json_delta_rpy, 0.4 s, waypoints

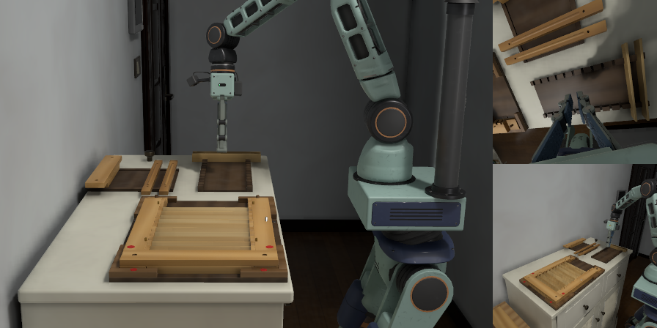R 428 -143 76, 0 20 -98, 1 -98 -20, 13. Base. Camera 389 1626 480, -1 -97 -25, -100 1 1

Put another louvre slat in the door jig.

{"arm": {"position": {"x": -9.9, "y": -119.7, "z": -13.1}, "rotation": {"roll": -11.2, "pitch": 0.0, "yaw": 0.0}, "grip": 0.10}, "base": {"forward": 0.0, "left": 0.1, "turn_left": 0.0}}
